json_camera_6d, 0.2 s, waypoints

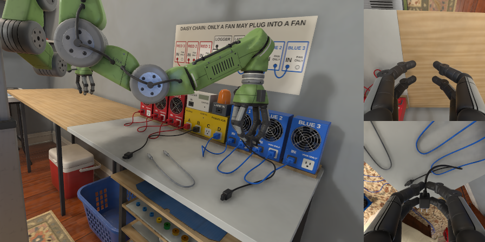R 191 45 607, -4 99 14, 96 0 28, 0, tips 18 -5 148, 18 11 147, -18 17 146, -18 -16 145. L -532 -164 1160, -4 94 33, -75 -24 61, 34, tips 18 25 147, 18 -25 147, -18 -25 147, -18 25 146. Base. Camera 344, 9 -96 -26
{"right": {"position": [0.191, 0.045, 0.607], "rotation": [-0.274, -0.145, 0.951, 0.961, 0.004, 0.278], "gripper": 0.000, "thumb": [0.018, -0.005, 0.148], "index": [0.018, 0.011, 0.147], "middle": [-0.018, 0.017, 0.146], "ring": [-0.018, -0.016, 0.145]}, "left": {"position": [-0.532, -0.164, 1.160], "rotation": [-0.659, 0.221, -0.719, -0.752, -0.242, 0.614], "gripper": 0.034, "thumb": [0.018, 0.025, 0.147], "index": [0.018, -0.025, 0.147], "middle": [-0.018, -0.025, 0.147], "ring": [-0.018, 0.025, 0.146]}, "base": [0.000, 0.000, 0.000]}

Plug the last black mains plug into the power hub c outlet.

{"right": {"position": [0.181, 0.031, 0.655], "rotation": [-0.535, -0.140, 0.833, 0.844, -0.061, 0.532], "gripper": 0.000, "thumb": [0.018, 0.026, 0.126], "index": [0.018, -0.032, 0.117], "middle": [-0.018, -0.023, 0.122], "ring": [-0.018, 0.022, 0.122]}, "left": {"position": [-0.531, -0.164, 1.160], "rotation": [-0.659, 0.222, -0.719, -0.752, -0.240, 0.614], "gripper": 0.034, "thumb": [0.018, 0.025, 0.147], "index": [0.018, -0.025, 0.147], "middle": [-0.018, -0.026, 0.147], "ring": [-0.018, 0.026, 0.146]}, "base": [0.000, -0.001, 0.000]}
